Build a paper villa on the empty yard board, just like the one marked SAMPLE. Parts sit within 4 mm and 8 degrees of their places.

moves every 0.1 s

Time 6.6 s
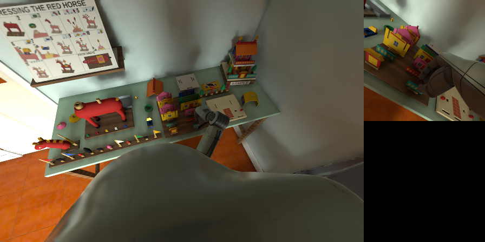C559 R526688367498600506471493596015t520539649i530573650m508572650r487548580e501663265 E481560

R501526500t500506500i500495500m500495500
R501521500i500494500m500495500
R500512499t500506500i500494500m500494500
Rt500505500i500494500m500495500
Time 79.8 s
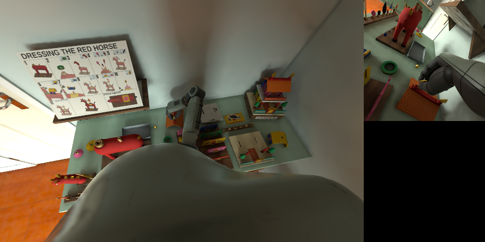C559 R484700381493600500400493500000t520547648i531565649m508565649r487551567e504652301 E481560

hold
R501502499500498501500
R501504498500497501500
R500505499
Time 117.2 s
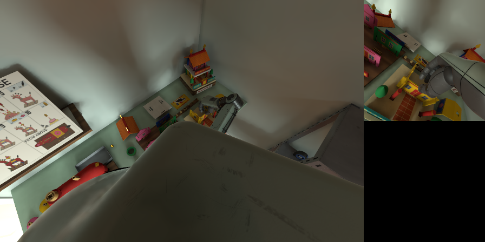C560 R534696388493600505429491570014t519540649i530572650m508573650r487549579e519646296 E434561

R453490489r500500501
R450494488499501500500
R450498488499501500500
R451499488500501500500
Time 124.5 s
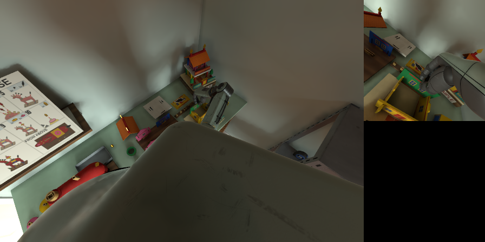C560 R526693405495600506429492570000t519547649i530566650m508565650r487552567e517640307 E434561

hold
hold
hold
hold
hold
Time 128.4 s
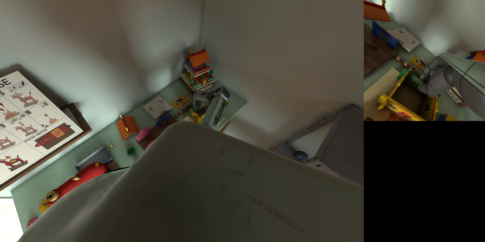C560 R526703404498600506427495568013t519540649i530573650m508571650r487550570e516640306 E434561

Rt500498500i501501500m500503500r500499506
R500499499r500499507
R500494499r500499506
R500488500
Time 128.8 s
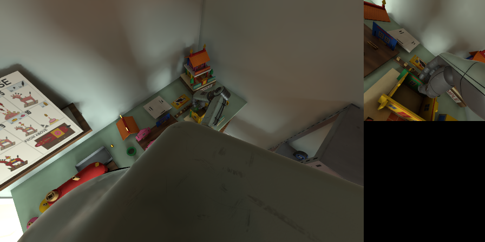C560 R526701404498600506427495568014t519539649i531573650m508573650r487549578e516640306 E434561

R500485500r500500502
R500487500
R500493500
hold
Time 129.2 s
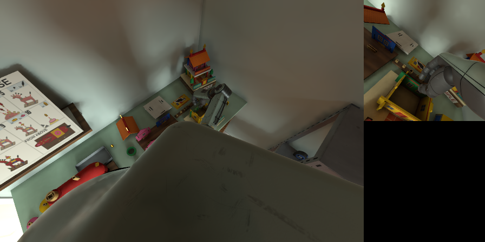C560 R526697404498600506427495568014t519539649i531573650m508573650r487549579e516640306 E434561

hold
Ri500501500
Rt500491502i501514502m500505501r500500502
Rt498464502i501542498m500528501r499501515
Rt498440493i499562488m499557493r497530547
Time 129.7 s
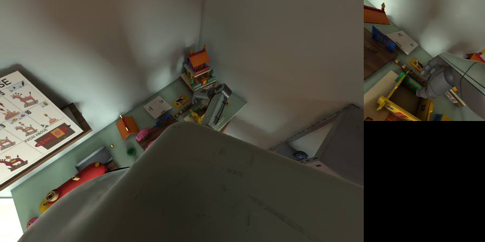C560 R526697404498600506427495568063t518516652i532603650m508592651r486549591e516640306 E434561

Rt500434479i498559479m497567481r495582549
Rt499455478i495535482m497550477r497600522
Rt500477484i497519486m498525484r501565497
Rt502492493m499510492r502525491
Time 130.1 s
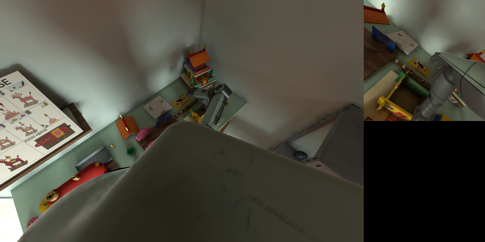C560 R526697404498600506427495568115t517458629i528653628m505653628r483646628e516640306 E434561

Rt502497496r501512493
Rr500509495
hold
R498500500t500502501i500499502m500498502r500498502
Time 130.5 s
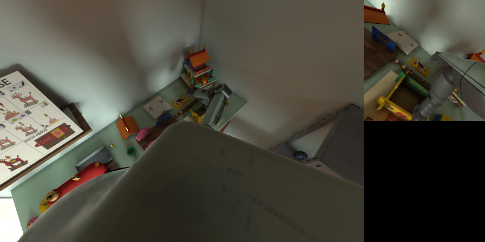C560 R526697404498600506427495568115t519456626i528655626m505656627r484656623e516640306 E434561

R488500502t500501501i500499501m500499501
R475501504t500504503i500497502m500499501
R462502505499501499500t501500500i499500500
R453502506t500503502i500498501m500499500
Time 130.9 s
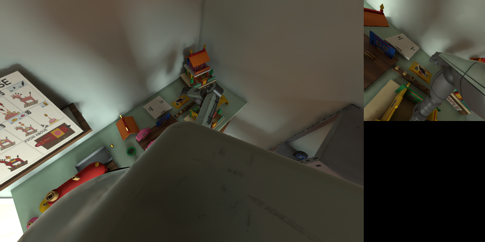C560 R513698405499600504428496569115t520459628i527653627m505654628r484653625e511643305 E434561

R449503507499501499500t500501500i500500501m500499501
R448502507499501500500t500502501
R449503507499501500500t500505504i500497502m500498502
R449503507499501500500t500499499i500499500m500499501
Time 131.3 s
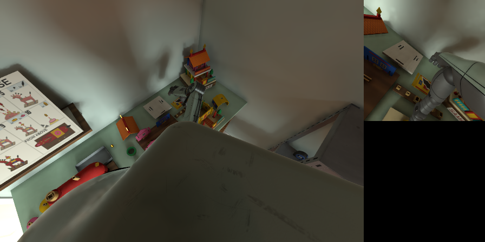C560 R491699408500600502429498570115t519462630i527651629m505652629r484653625e500645305 E434561

R449502507499501500500t500498499
R449503507499501500500t500497498
R449505507499501500500i500501500
R449507507499502500500
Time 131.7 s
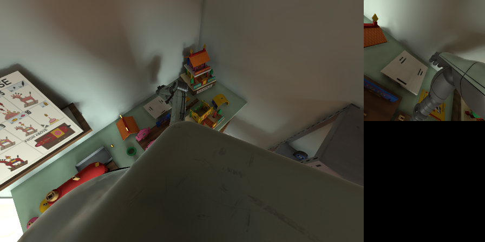C560 R468701411500600500430500572115t519460628i527653628m505652630r484653625e491645307 E434561

R451511507
R454514506
R468518503
R484519502
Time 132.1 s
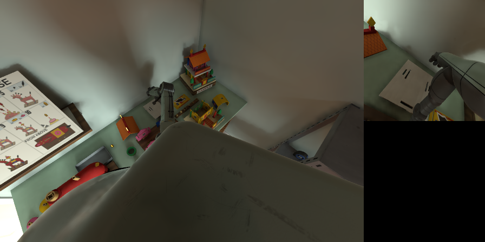C560 R451708413501600499431501572115t519460628i527653629m505652630r484653625e483642310 E434561

R495513501
hold
hold
hold
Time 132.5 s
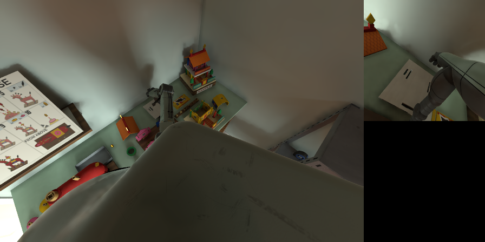C560 R451710414500600500431500572115t519460628i527653629m505652630r484653625e482642310 E434561

R500507499
R500514499
R500518500
R501518500501500500500t500503502i500498502m500499502r500499502
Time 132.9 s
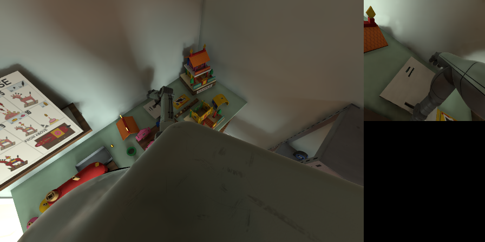C560 R450716413500600500431500572115t519460628i527653629m505652630r484653625e482641311 E434561

R501517500t500505506i500495505m500496505r500495505
R500514500t500509508i500492507m500492507r500492507
R500507500t500511508i500490508m500490508r500490508
Rt500510506i500489508m500489508r500490508
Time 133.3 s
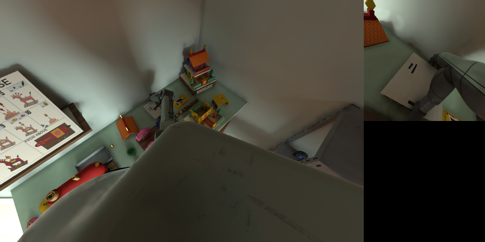C560 R451721414500600500431500572115t519468636i527644637m505644638r484644634e482640312 E434561

Rt500503503i500499500m500501499r500495504
R500502499t500499498i500500499m500502497r500499500
Rt500500498m500502497r500499500
Rt500504502i500497502m500497501r500499500
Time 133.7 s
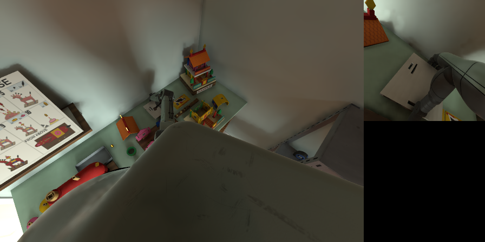C560 R451721414500600501431500572115t519467635i527643637m505644637r484642635e482640312 E434561

Ri500496502
Rt500503502
Rt499503501i500496502m500498501r500498501
Rt499505503i500495503m500497502
R500498500t499506503
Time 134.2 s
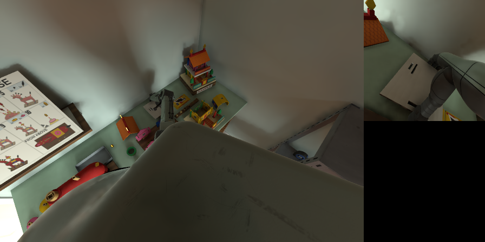C560 R451721414500600501431499572115t520469637i527642638m505642638r484642635e482640312 E434561

R501488499t500507503i500494503m500496502r500498501
R504477499t500509504i500493503m500496502r500498501
R515468497t500510504
R527465494t500511505i500492504m500496502r500497501
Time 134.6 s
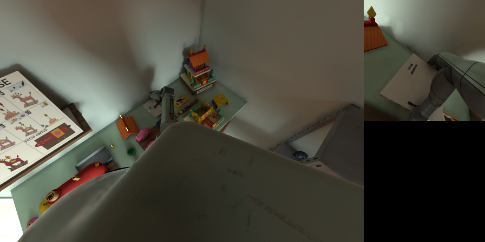C560 R454712413500600501431499572115t520470637i527641639m505641640r484641636e484643308 E434561

R537470492
R544478490
R547484489
R548487489
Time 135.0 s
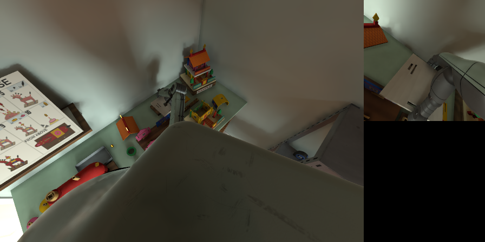C560 R472702409500600501431499572115t520470638i527641639m505641640r484641636e491647303 E434561

R550490489
R550493488t498510504
R550494488
R550494489
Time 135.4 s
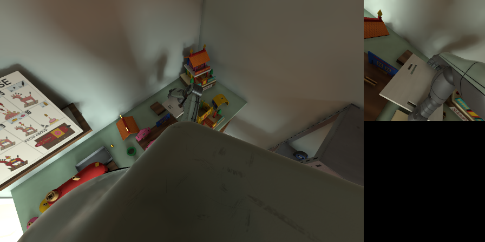C560 R491698404500600501431499572115t520470638i527641639m505641640r484641636e499648301 E434561

R550494489
R550494489
R550495488r500496502
R550496488
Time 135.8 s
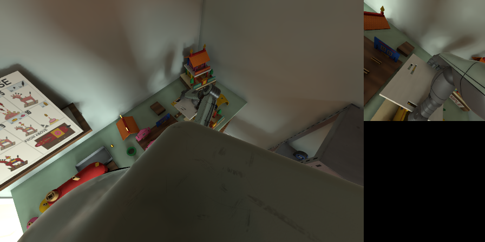C560 R515696399500600501431499572115t520470638i527641639m505641640r484641636e509647300 E434561

R549497489
R546500490
R534506492
R520511495r501495502
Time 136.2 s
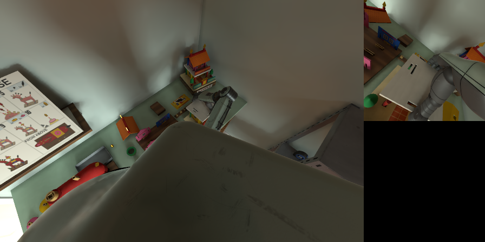C560 R533695395500600501431499572115t520470638i527641639m505641640r484641636e517643301 E434561

R508508498
hold
R500499500
hold
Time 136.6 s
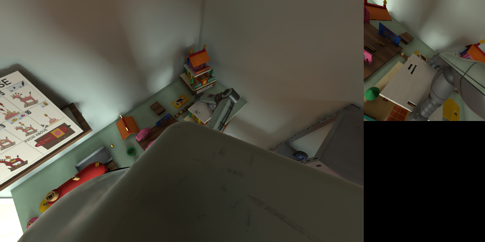C560 R537698394500600501431500572115t520470638i527641639m505641640r484641636e519643301 E434561

hold
R500502500500500501500
R500503500500500502500
R501503500
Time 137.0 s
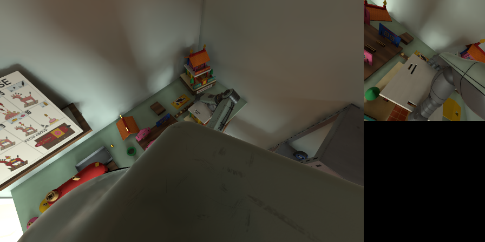C560 R537699394499600500431499572115t520470638i527641639m505641640r484641636e519643301 E434561

R500504500t498509504r500494503
R500505500
R499505500
R500504500r500493503
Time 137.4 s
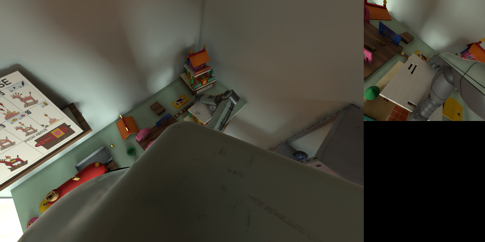C560 R537701394498600500431499572115t519470638i527641639m505641640r484640637e519642301 E434561

R500504500
hold
hold
Rt499506503i500494503m500497501r500494502
R500501499t500502501i500498501m500499500r500498501
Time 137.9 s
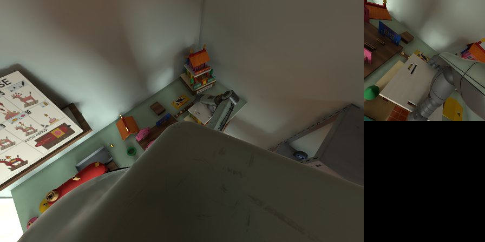C560 R537701394498600501431498572115t520470638i527641639m505641640r484640637e519642301 E434561

Rt500499500i500500499m500501500r500501500
Rt499499499i500500499m500501499r500501499
Rt499498499i500500499
Ri500501500m500501499r500501499
Rt500496498i500503498m500503497r500503497
Rt500494492i500507494m500507494r500507493
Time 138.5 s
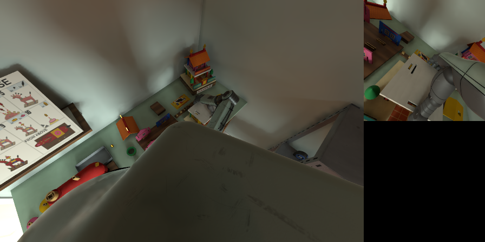C560 R537702394498600500431499572115t519467636i527644637m505644638r483643635e519643301 E434561

Rt500492490i500509492m500509492r500508493
R500499500t500496494r500508493
Ri500503497
R500497500
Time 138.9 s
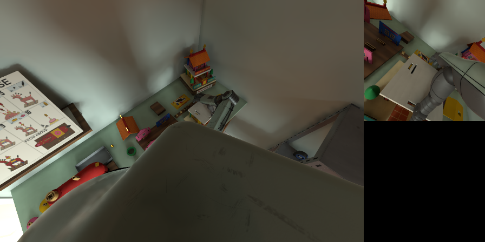C560 R537702394498600500431499572115t519460628i527652629m505653630r483653626e519643301 E434561

R500490500
R500484500
R499482500
R499484500
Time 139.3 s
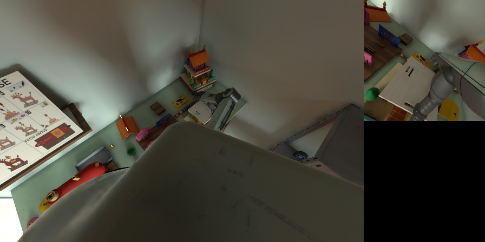C560 R537697394499600501431498572115t520460628i527652629m505653630r483653625e519643301 E434561

R500491500
hold
hold
hold
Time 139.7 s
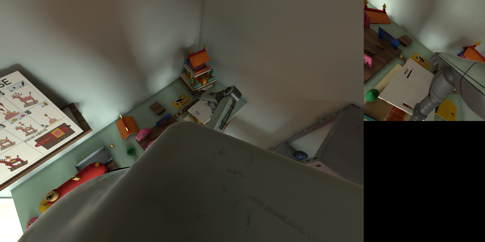C560 R537694394498600501431499572115t520460628i527652629m505653630r483653625e519642301 E434561

Rt500501501i500498502m500499500
Rt501507507i501491509m501495505r500485507
Rt503514513i503482516m502486512r500437508
Rt500521516i503479516m503480516r502405477
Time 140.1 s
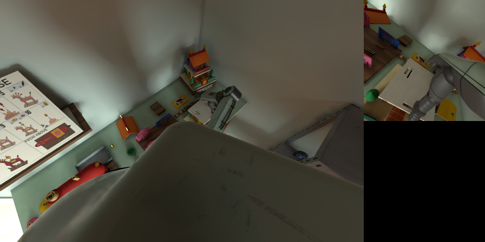C560 R537694394498600500431499572115t521470639i530640642m506643639r483607636e519642301 E434561

Rt499520511m502480513r503421451
Rt500512506i501489505m501486508r504464455
Rt499505502i500495502r502492475
Rr500499490
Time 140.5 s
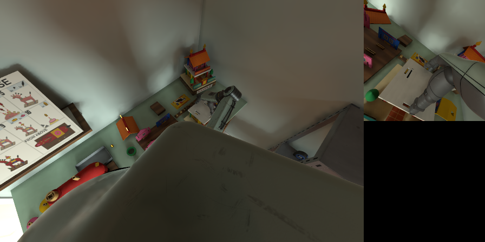C560 R537694394498600500431499572115t520486647i531625649m508626650r487549583e519642301 E434561

Rt499506502i500498501m500499500
R496496495t500509502i500497501m500496500
R492492488t500511501i500494500m500493500
R488492482t500511500i500491500m500490500
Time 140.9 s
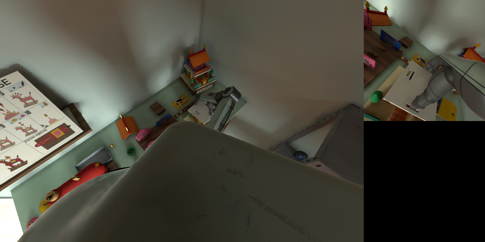C560 R535691391499600501431498572103t520497649i530618651m508620650r486549580e518644299 E434561

R485496479t500509499i500490499m500489500
R484499478501500501500t500509500i500491500m500489500
R485501478t500509500i500490500m500490500
R485502477501500501500t500511500i500490500m500490500
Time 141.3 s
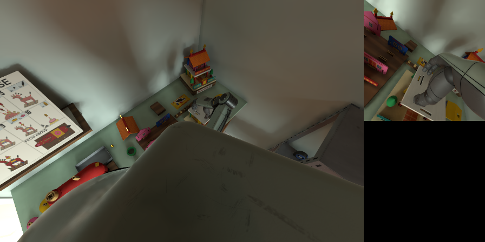C560 R528691381498600502431497572077t520509649i530605650m508606650r486549580e512651290 E434561

R485502477501500502500t500511500i500490500m500490500
R485503477501500503500t500510500i500490500m500489500
R484503478502500502500t500509500i500489500m500489500
R484504478502500502500t500508500i500489500m500489500
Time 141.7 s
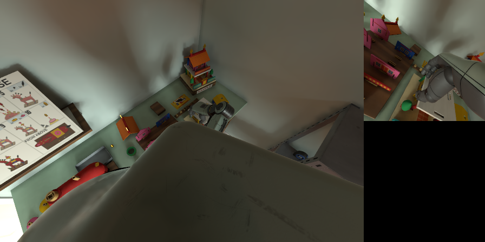C560 R521692371495600506431493572051t520522649i530592650m508592650r486549580e506657279 E434561

R485504478501500502500t500509500i500489500m500489500
R485504477501500502500t500509500i500490500m500490500
R485505477501500502500t500510500i500490500m500490500
R485506478502499502500t500510500i500490500
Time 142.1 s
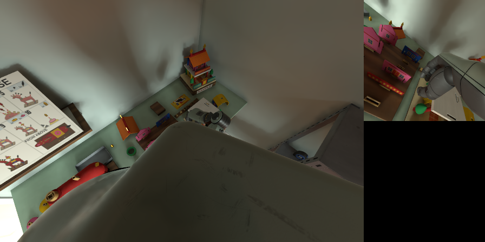C560 R514694361493599508432489572026t520534649i531578650m508578650r486549580e500661268 E434561

R485506478502499502500t500504500i500495500m500495500
R485507478501500502500t500504500i500496500m500495500
R485508478501500501500t500503499i500498499m500498499r500500499
R485510479501500501500t500501500i500499500m500499500
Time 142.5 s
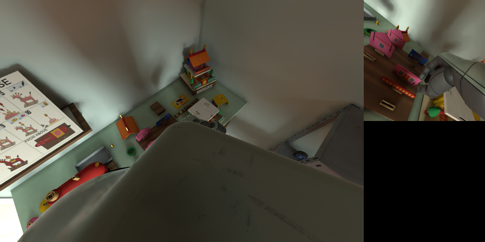C560 R508697351491599511432486572015t520539649i530573650m508574650r486549580e494663257 E434561

R486512480t500501500i500499500m500499500
R487514481t500506498i500497499m500496499r500500499
R488517483t500501500i501500500m500499500r500500501
R492520489i500501500
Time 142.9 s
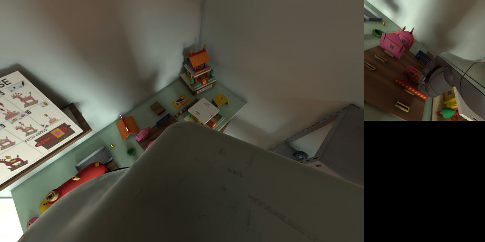C560 R503703344490599511432485572010t520542648i531571649m508571649r486549579e488663248 E434561

R496522494
R498515498
R499506499
hold
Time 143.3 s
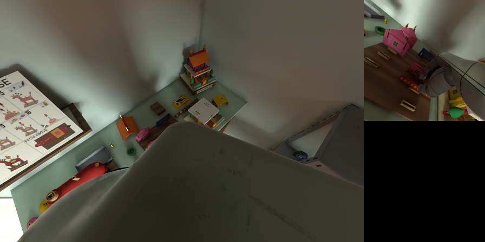C560 R501709343490599511432485572014t520540649i531573650m508572650r486549580e486663246 E434561

hold
R501508500
R501516500499500500500t500502500m500498500
R501519500t500505500i500496500m500495500
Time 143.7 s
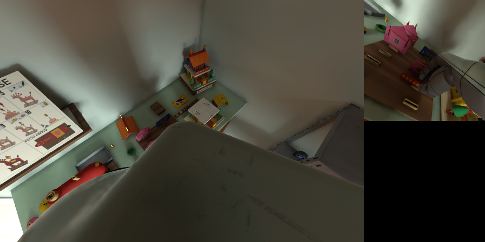C560 R502713343490599510432486572013t520540649i531573650m508572650r486549580e486663246 E434561

R500517500t500505500
R500510500t500505500i500496500m500495500
Rt500505500i500496500m500495500
Rt500505500i500496500m500498500
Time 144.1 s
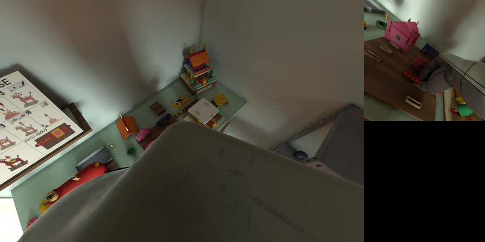C560 R502717343490599510432486572002t520546649i531567650m508566651r486549580e487663246 E434561

Rt500500499i500496500m500500499
Rt500504499i500499500m500497499
Rt500510497i499497499m500494498r500500497
R500498500t501515495i498494497m500491496r500500496
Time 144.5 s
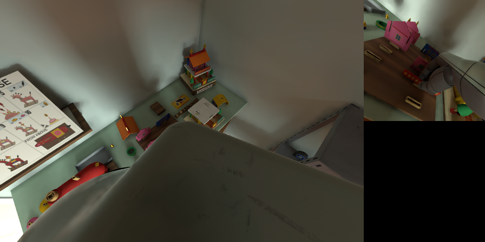C560 R502717343490599510432486572000t520547649i531566650m508566651r486549578e487663246 E434561

R500488500t501516494i498493497m499491496
R501476501r500500497
R506464505m499491496r500500497
R512457510r500500497
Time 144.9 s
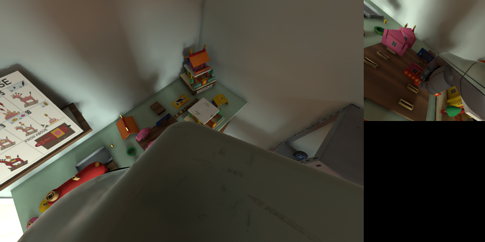C560 R504705344490599510432486572000t520548649i530566650m508565650r486549574e487663247 E434561

R521460517r500501497
R528467523r500501497
R534474528499500499500
R537480531498500498500r500501497
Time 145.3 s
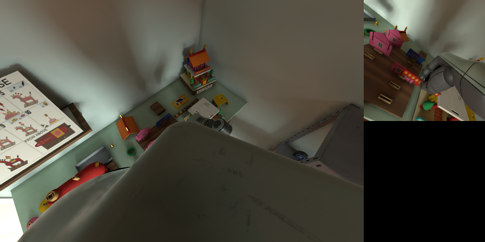C560 R516692355491599509432487572000t520548649i530566650m508565650r486550571e497662261 E434561

R538485532498500498500
R538489532498500499500
R539491532498500499500r500501498
R539492532498500498500
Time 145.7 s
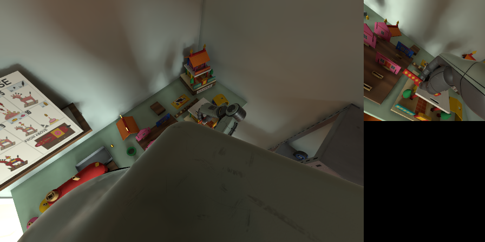C560 R533687369492600506431491572000t520548648i530566650m508565650r486551568e511656279 E434561

R539494531
R537497530500500498500
R527504522
R516510513
